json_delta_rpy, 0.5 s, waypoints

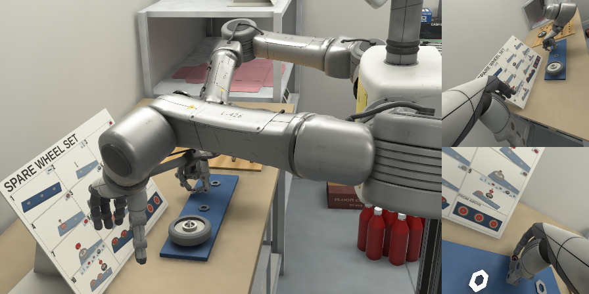R 534 -69 33, 5 7 -100, 95 -31 3, 5, tips 17 35 122, 19 67 124, 7 47 73, -11 45 65. L 501 444 231, 0 0 -100, -71 70 0, 104, tips 9 10 133, 25 -112 135, 6 -113 135, -11 -113 131. Base. Camera 190 1121 708, 20 -89 -41, -98 -20 -4

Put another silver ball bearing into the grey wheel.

{"right": {"position": {"x": -29.0, "y": 138.1, "z": 45.1}, "rotation": {"roll": 2.0, "pitch": -1.6, "yaw": 13.3}, "grip": 0.00, "thumb": {"thumb_x": 0.0, "thumb_y": 2.9, "thumb_z": -1.2}, "index": {"index_x": -0.4, "index_y": -2.3, "index_z": -0.9}, "middle": {"middle_x": 0.0, "middle_y": 0.0, "middle_z": -0.8}, "ring": {"ring_x": 0.0, "ring_y": -0.3, "ring_z": -0.8}}, "left": {"position": {"x": 0.0, "y": -0.2, "z": 0.1}}}
